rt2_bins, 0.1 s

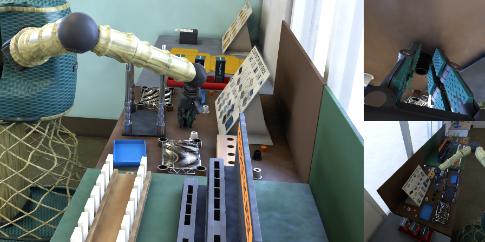R 678 -224 30, -13 40 -91, -96 -29 0, 23. Base. Camera 747 -2013 753, -4 93 -38, 100 6 5

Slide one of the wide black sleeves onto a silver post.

0 128 128 128 128 128 128 215 128 128 128
